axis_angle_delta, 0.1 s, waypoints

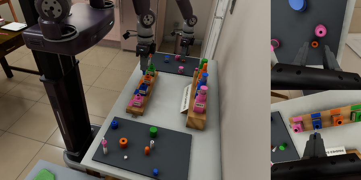R 349 -46 178, 0 -1 -100, 2 100 -1, 4. L 509 369 51, 0 -1 -100, 21 98 -1, 39. Base. Camera 524 -780 646, -22 75 -62, 96 29 1

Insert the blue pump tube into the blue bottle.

right position: -0.2 0.8 -0.8; rotation: 0.55 0.08 0.83 0.5; gripper: 0.0
left position: 0.0 -0.1 0.0; rotation: 0.44 0.04 0.90 0.7
base: 0.0 0.0 0.0
